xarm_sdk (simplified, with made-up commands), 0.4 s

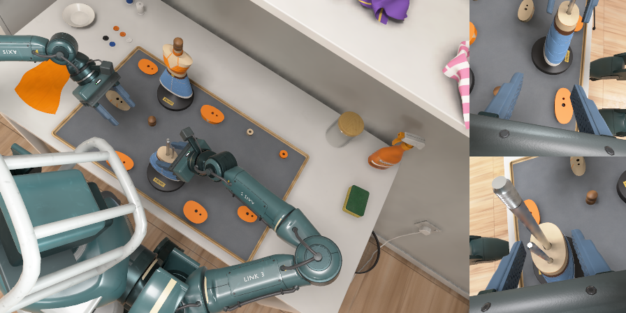R 349 -17 173, 0 71 -70, 100 -2 -1, 59. L 368 148 206, 0 -71 -71, -100 1 0, 61. Base. Camera 60 -212 1074, 40 4 -92, 51 -84 18
right.set_servo_cartesian([348.6, -16.6, 172.9, -178.9, -45.5, 88.1])
right.set_gripper_position(453)
left.set_servo_cartesian([368.2, 148.2, 206.0, -179.7, -45.0, -90.6])
left.set_gripper_position(468)
base.move(0.0, 0.0, 0.0)

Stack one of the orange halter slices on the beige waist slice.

right.set_servo_cartesian([348.8, -55.9, 186.7, -178.9, -45.5, 88.1])
left.set_servo_cartesian([368.2, 148.3, 205.7, -179.7, -45.0, -90.6])
base.move(-0.1, 0.1, 0.0)
